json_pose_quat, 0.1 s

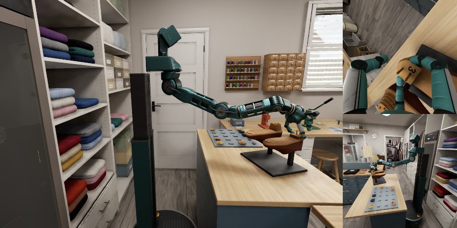R 782 -197 1124, 50 11 -86, -86 -9 -51, 61, tips 0 -39 153, 30 17 151, -37 21 153. Base. Camera 114 -1125 1433, -4 98 -21, 100 3 -2
{"arm": {"position": [0.782, -0.197, 1.124], "rotation": [0.214, -0.722, 0.639, -0.154], "gripper": 0.061, "thumb": [0.000, -0.039, 0.153], "index": [0.030, 0.017, 0.151], "middle": [-0.037, 0.021, 0.153]}, "base": [0.000, 0.000, 0.000]}

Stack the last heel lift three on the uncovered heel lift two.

{"arm": {"position": [0.782, -0.197, 1.122], "rotation": [0.214, -0.723, 0.639, -0.153], "gripper": 0.077, "thumb": [0.000, -0.045, 0.153], "index": [0.043, 0.025, 0.151], "middle": [-0.041, 0.024, 0.153]}}
